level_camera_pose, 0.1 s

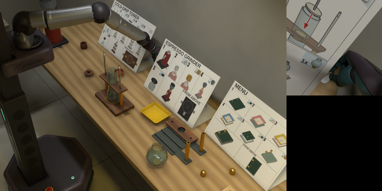R 86 1312 1819, 0 100 0, 86 0 51, 0, tips 15 38 124, 16 59 125, 7 44 66, -10 41 58, -21 40 53. Base. Camera 1377, 0 65 76, 100 0 0
R521828705500600500586500551000t500500500i500500500m500500500r500500500l500500500 B500500500

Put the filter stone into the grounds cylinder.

Rt501514495i502487495m500501497r499501498l500501498
